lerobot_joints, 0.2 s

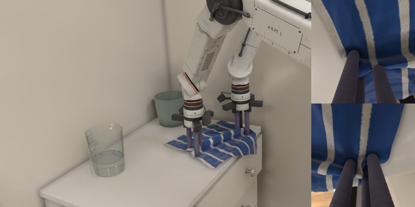R joints 133 6 4 111 -14 -27 -11, 539 -244 813, -1 -2 -100, 58 -82 1, 25. L joints 120 -16 23 79 -7 -49 30, 624 -38 813, 1 1 -100, -38 -93 -1, 25. Torso joints 719. Camera 51 948 1383, 56 -76 -32, -82 -56 -10
{"right_j1.pos": 133.2, "right_j2.pos": 6.2, "right_j3.pos": 4.1, "right_j4.pos": 111.4, "right_j5.pos": -14.0, "right_j6.pos": -27.1, "right_j7.pos": -10.7, "right_grip.pos": 22, "left_j1.pos": 120.0, "left_j2.pos": -15.6, "left_j3.pos": 22.9, "left_j4.pos": 79.1, "left_j5.pos": -7.1, "left_j6.pos": -48.7, "left_j7.pos": 30.4, "left_grip.pos": 22, "t1.pos": 718.9}

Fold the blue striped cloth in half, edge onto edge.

{"right_j1.pos": 132.8, "right_j2.pos": 5.4, "right_j3.pos": 4.1, "right_j4.pos": 111.1, "right_j5.pos": -13.8, "right_j6.pos": -27.1, "right_j7.pos": -10.3, "right_grip.pos": 17, "left_j1.pos": 119.6, "left_j2.pos": -15.8, "left_j3.pos": 22.8, "left_j4.pos": 79.0, "left_j5.pos": -7.2, "left_j6.pos": -48.5, "left_j7.pos": 30.4, "left_grip.pos": 17, "t1.pos": 718.2}
